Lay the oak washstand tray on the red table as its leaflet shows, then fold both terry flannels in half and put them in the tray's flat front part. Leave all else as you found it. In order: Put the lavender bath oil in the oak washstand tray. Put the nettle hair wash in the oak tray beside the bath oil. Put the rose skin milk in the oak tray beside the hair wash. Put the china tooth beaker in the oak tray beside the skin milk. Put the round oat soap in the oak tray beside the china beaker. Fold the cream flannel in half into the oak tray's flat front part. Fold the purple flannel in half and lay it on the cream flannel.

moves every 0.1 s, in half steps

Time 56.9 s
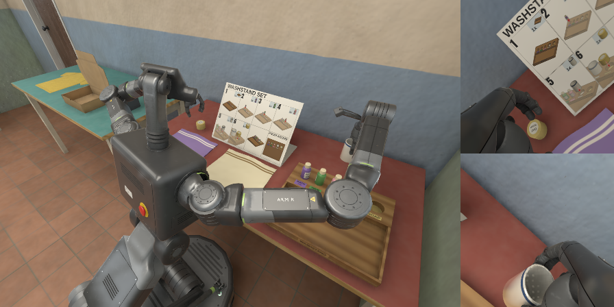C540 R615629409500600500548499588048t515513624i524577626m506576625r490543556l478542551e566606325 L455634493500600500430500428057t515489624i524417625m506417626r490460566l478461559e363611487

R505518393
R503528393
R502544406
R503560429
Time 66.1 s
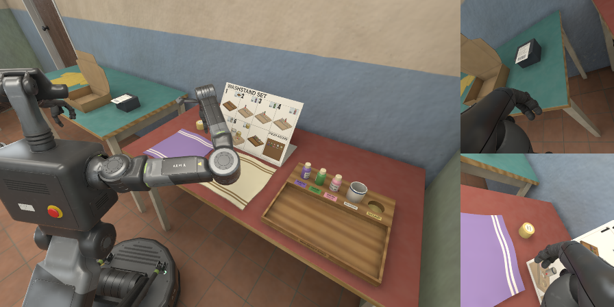C540 R471636465500600500489500599081t515499624i524595626m506594625r490541566l479539559e496615371 L301634478500600500484500401057t515489624i524417625m506417626r490460566l478461559e229612421

hold
hold
hold
hold
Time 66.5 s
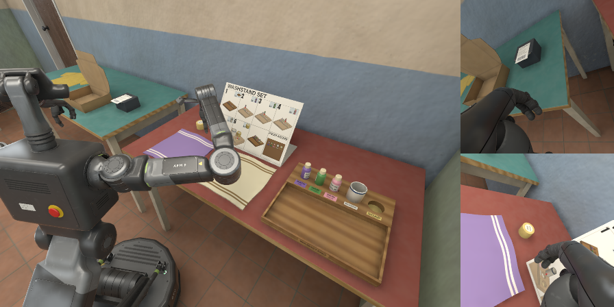C540 R471636465500600500489500599081t515499624i524595626m506594625r490541566l479539559e496615372 L301634478500600500484500401057t515489624i524417625m506417626r490460566l478461559e229612421

hold
R495506520t500501500m500499500
R488516540t500503500i500497500m500497500
R480526565
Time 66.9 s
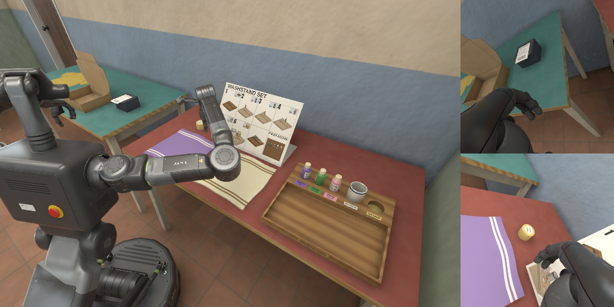C540 R469638471500600500489500599077t515501624i524593626m506593625r490541566l479539559e496615375 L301634478500600500484500401057t515489624i524417625m506417626r490460566l478461559e229612421

R477530579i500501500m500499500
R474534588t500509500i500498500m500496500r500500498l500500499
R474536593t500501500i500501500m500499500r500499500l500499500
R471538596t500507500i500496500m500496500r500500499l500500499e476496587
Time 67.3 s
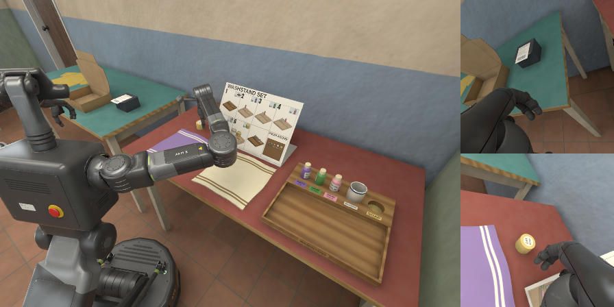C540 R464646489500600499488501599070t515506625i524592626m506590625r490540566l478539559e493614391 L301634478500600500484500401057t515489624i524417625m506417626r490460566l478461559e229612421

R474536595t500496500i500499500m500502500r500500501l500500501e471494585
R473536597
R474536595
R473538590
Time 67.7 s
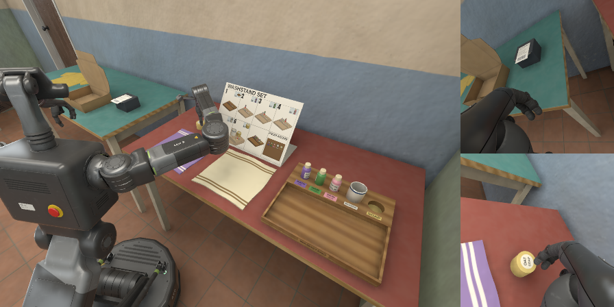C540 R459654509500600499489501599073t515503625i524591626m506592625r490541566l478539560e486614409 L301634478500600500484500401057t515489624i524417625m506417626r490460566l478461559e229612421

R476532583
R482524566
R488516549
R493508525
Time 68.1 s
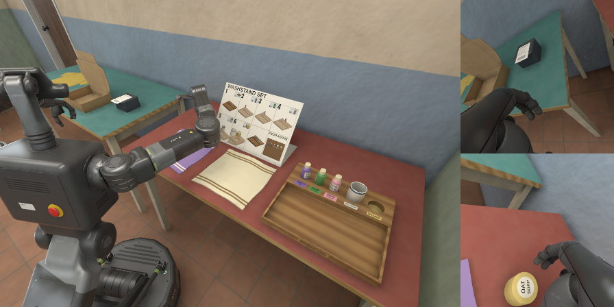C540 R455659522500600499489501599074t515503625i524591626m506592625r490541566l478539560e478617421 L301634478500600500484500401057t515489624i524417625m506417626r490460566l478461559e229612421

hold
hold
R503498499
hold
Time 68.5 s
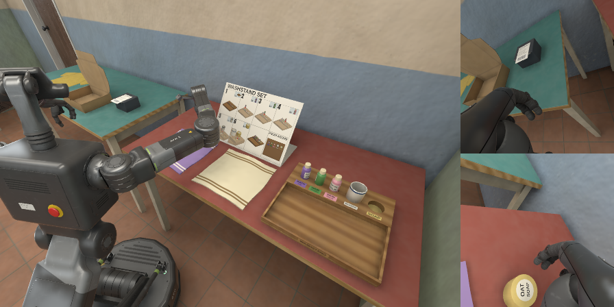C540 R455660522500600500489500599074t515503625i524591626m506592625r490541566l478539560e477617422 L301634478500600500484500401057t515489624i524417625m506417626r490460566l478461559e229612421

hold
R501506498t500504500i500497500m500495500
R501516496
R503526497t500504500m500495500
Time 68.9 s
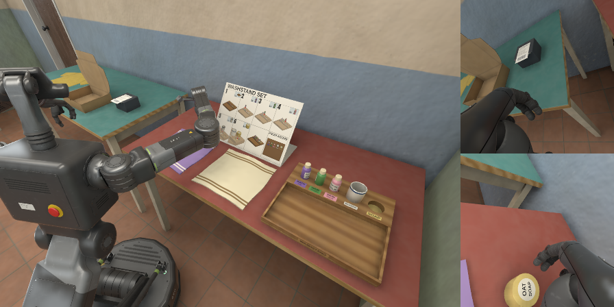C540 R455662522500600500489500599067t515506625i524588626m506587625r490541566l478539560e477618422 L301634478500600500484500401057t515489624i524417625m506417626r490460566l478461559e229612421

R503528497t500504500i500497500m500495500
R501524498t500504500m500495500e500504500
R499516497t500504500i500497500m500495500
R499506497t500504500i500497500m500495500
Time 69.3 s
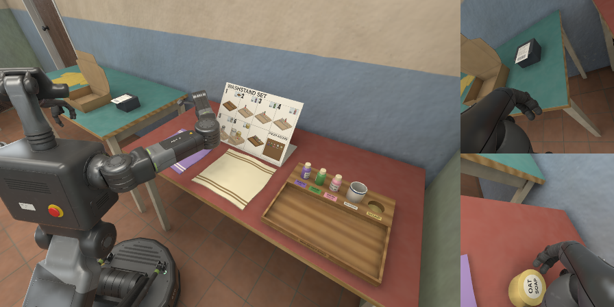C540 R455666522500600500489500599060t515509625i523586626m506582625r490541566l478539560e478619422 L301634478500600500484500401057t515489624i524417625m506417626r490460566l478461559e229612421

Rt500504500i500497500m500495500
R501498498t500504500i500497500m500495500
Rt500504500i500496500m500495500
Rt500504500i500496500m500495500
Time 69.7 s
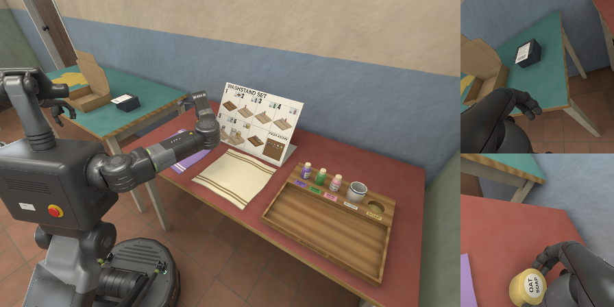C540 R456667522500600500489500599050t515514625i523581626m506576625r490541566l478539560e478619422 L301634478500600500484500401057t515489624i524417625m506417626r490460566l478461559e229612421

Rt500499500i500496500m501500500
Ri500495500
Ri500495500
Ri500494500
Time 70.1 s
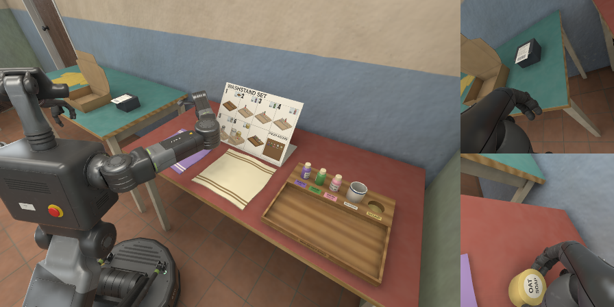C540 R456667522500600500489500599049t515512625i524576626m507576625r490541566l478539560e478619422 L301634478500600500484500401057t515489624i524417625m506417626r490460566l478461559e229612421

Rt500504499i500497499m500498499
Rt501513499i500495499m499494499r500500498l501500498
Rt501521497i499492498m499491498r500500497
Rt502521497i499490498m499491498l501501497
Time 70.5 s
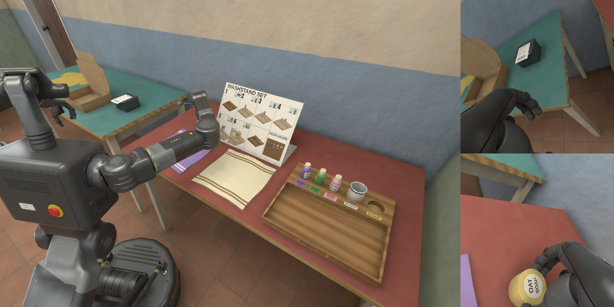C540 R456667522500600500489500599045t515515624i524575625m506574625r490541564l479539558e478619422 L301634478500600500484500401057t515489624i524417625m506417626r490460566l478461559e229612421

Rt502521496i499488497m500490497r500500497
Ri499488498r500500497l501500498
R501496498l500500498
Rt501521496m500491498r500500497l500500498
hold
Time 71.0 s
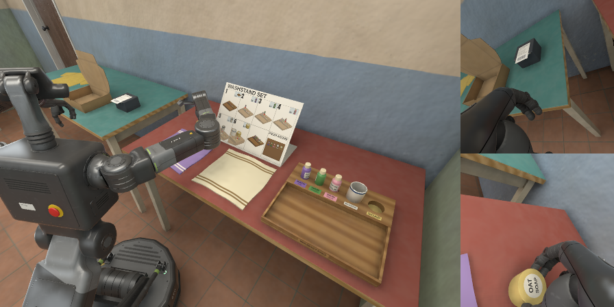C540 R456667522500600500489500599044t515515624i524575625m506574625r490540560l479540555e478619422 L301634478500600500484500401057t515489624i524417625m506417626r490460566l478461559e229612421

R501496498r500501497l500501498
hold
hold
R501474498t502521496m500490497r500501498l500501498
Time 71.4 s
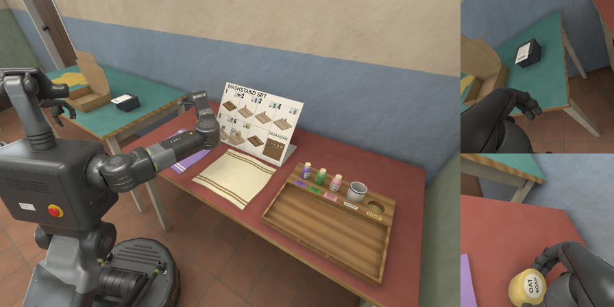C540 R456667522500600500489500599044t515515624i524575625m506574625r490541558l478541553e478619422 L301634478500600500484500401057t515489624i524417625m506417626r490460566l478461559e229612421

R501446498
R501416498
R499400496i498488498r500501499
R503388492
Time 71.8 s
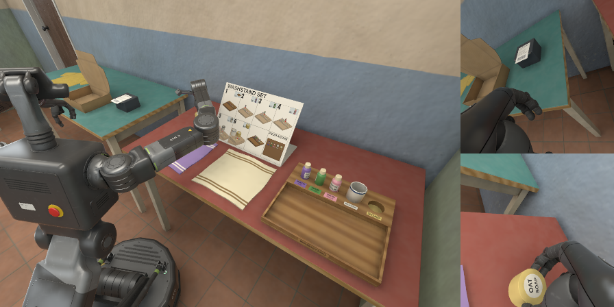C540 R456650522500600500489500599044t515515624i524575625m506574625r490542556l478542551e477614422 L301634478500600500484500401057t515489624i524417625m506417626r490460566l478461559e229612421

R505384487e493450502
R510384476e497444490
R515390463
R527416440
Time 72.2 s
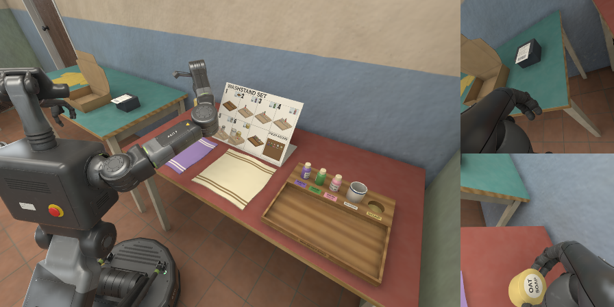C540 R458627517500600500489500599044t515515624i524575625m506574625r490543556l478542551e477604421 L301634478500600500484500401057t515489624i524417625m506417626r490460566l478461559e229612421

R536458419
R537500424
R527522440
R514522467
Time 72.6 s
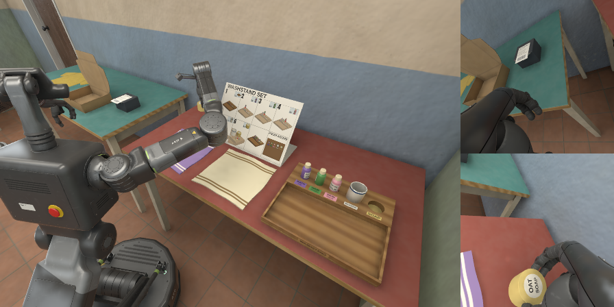C540 R465628503500600500489500599044t515515624i524575625m506574625r490543556l478542551e485605409 L301634478500600500484500401057t515489624i524417625m506417626r490460566l478461559e229612421

hold
hold
R498498499
hold
hold
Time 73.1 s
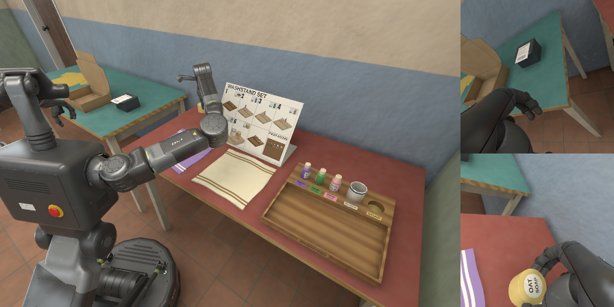C540 R465628502500600500489500599044t515515624i524575625m506574625r490543556l478542551e486606407 L301634478500600500484500401057t515489624i524417625m506417626r490460566l478461559e229612421

hold
B499495495
B498486487
B495475478
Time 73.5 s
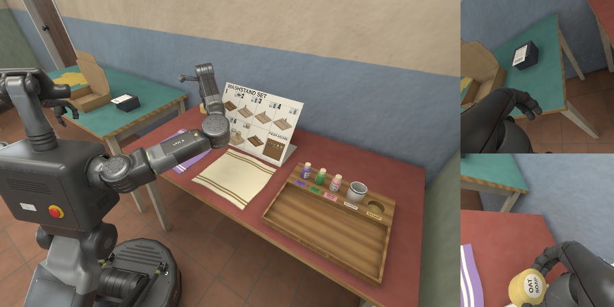C540 R470628499501600500491500600044t515515624i524575625m506574625r490543556l478542551e489606404 L306635478501600500481500402057t515489624i524417625m506417626r490460566l478461559e232612422

B493465469
B491456460
B490448453
B488442447
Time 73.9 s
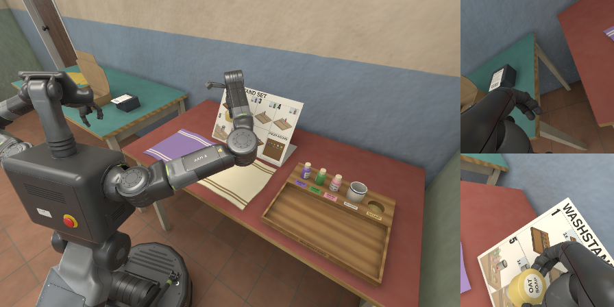C540 R505628476500600500503500600044t515515624i524575625m506574625r490543556l478542551e510606382 L340634476500600500470500405057t515489624i524417625m506417626r490460566l478461559e257612429

B486439443
B485435439
B484432437
B485432437
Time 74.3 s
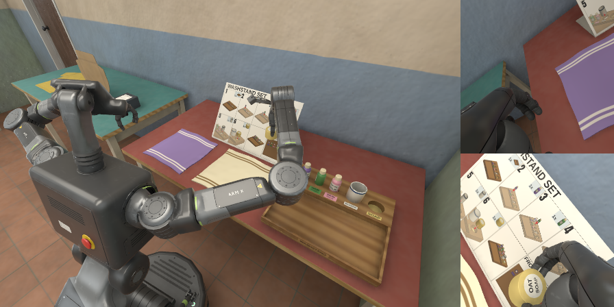C540 R549628436500600500521500598044t515515624i524575625m506574625r490543556l478542551e536606344 L386634465500600500453500412057t515489624i524417625m506417626r490460566l478461559e295612434

B485433438
B485435440
B486440445
B488446450
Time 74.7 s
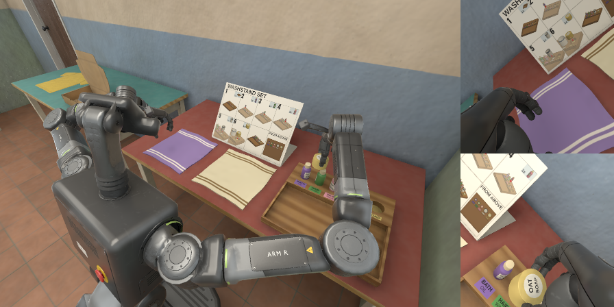C540 R584628390500600500538500593044t515515624i524575625m506574625r490543556l478542551e556606301 L429634447500600500438500421057t515489624i524417625m506417626r490460566l478461559e334612432

B490453457
B492462464
B494470472
B497480482
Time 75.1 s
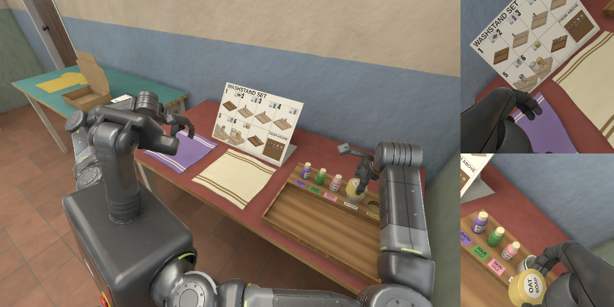C540 R600628362500600500547500588044t515515624i524575625m506574625r490543556l478542551e564606273 L451634434500600500431500428057t515489624i524417625m506417626r490460566l478461559e358612428

B499490491
hold
hold
hold
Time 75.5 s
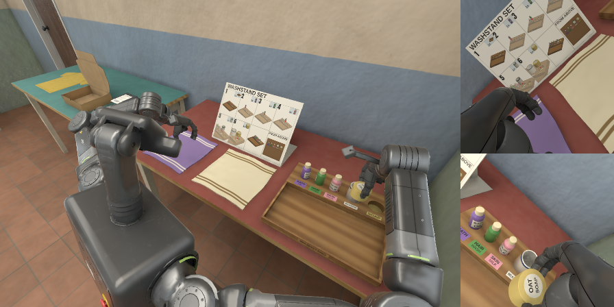C540 R601628360500600500547500588044t515515624i524575625m506574625r490543556l478542551e565606269 L453635434500600500431500428057t515489624i524417625m506417626r490460566l478461559e361612427

hold
hold
hold
Rt503521497
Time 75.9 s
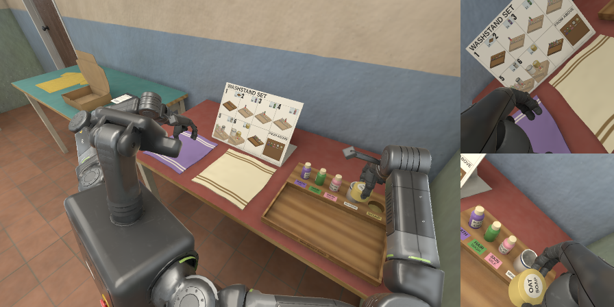C540 R602628360500600500547500588044t515515624i524575625m506574625r490543556l478542551e565606269 L453634433500600500430500428057t515489624i524417625m506417626r490460566l478461559e362612427

hold
hold
hold
R518504505500502500500
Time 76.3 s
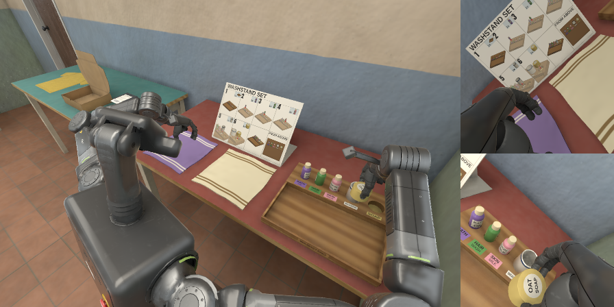C540 R602628360500600500547500588044t516515625i524575625m506573625r490543556l478542551e565606269 L453634433500600500430500428057t515489624i524417625m506417626r490460566l478461559e362612427

R542514515500504500500
R565526525500508500500
R579532530500510500500
R590542533499512498500
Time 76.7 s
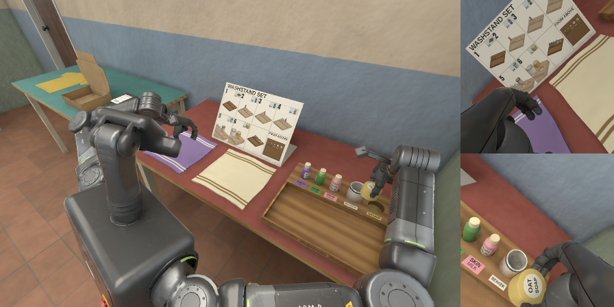C540 R616634365499600500552501585044t516515625i524575625m506573625r490543556l478542551e566607278 L453634433500600500430500428057t515489624i524417625m506417626r490460566l478461559e362612427

R593552534499514498500
R581564529501510498500t501521496
R563570524501506498500
R539566514
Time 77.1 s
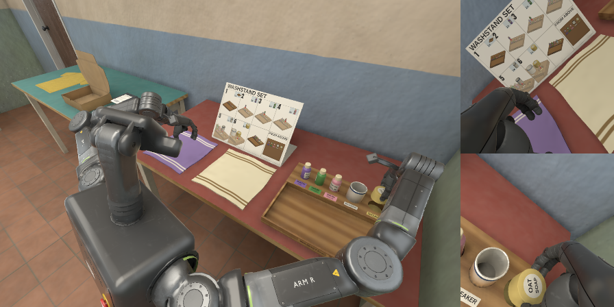C540 R631648371500600500557501582044t516515625i524575625m506573625r490543556l478542551e565612295 L453634433500600500430500428057t515489624i524417625m506417626r490460566l478461559e362612427

R518554505
R504530499
R499508498502502499500
hold
